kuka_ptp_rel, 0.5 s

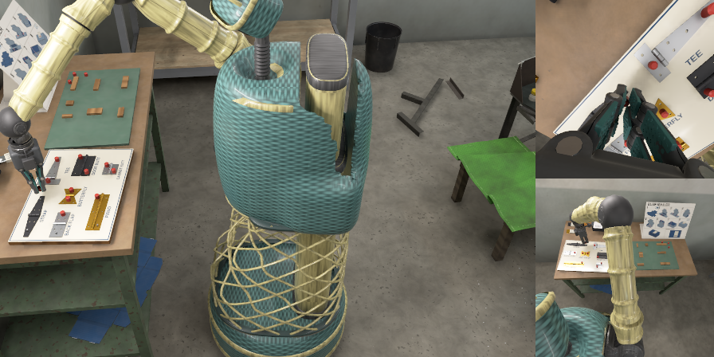R joints 135 -9 35 90 -24 -51 106, 726 156 77, 0 -1 -100, -85 -52 1, 8. Torso joints 501. Base. Camera -41 1354 1208, 4 -74 -67, -100 -5 0

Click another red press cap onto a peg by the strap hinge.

PTP_REL {A1 -1.28, A2 -1.56, A3 -0.27, A4 -1.52, A5 0.96, A6 0.25, A7 0.22}
GRIP(4.5)
